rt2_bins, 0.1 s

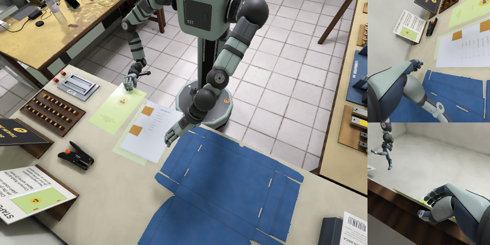R 483 -232 801, 76 56 -32, 39 0 92, 26, tips 13 20 104, 18 59 106, 3 58 105, -10 59 102. L 651 203 957, -7 5 -100, -82 57 8, 81, tips 13 31 89, 18 -110 90, 3 -111 91, -11 -111 88. Base. Camera 901 390 1606, -39 -28 -87, -48 87 -6

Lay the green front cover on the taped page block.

0 128 128 127 128 128 128 188 128 131 128 128 124 127 128 125 128 128 124 128 128 128 128 128 128 128 0 128 128 128 128 128 128 128 128 128 128 128 128 128 128 128
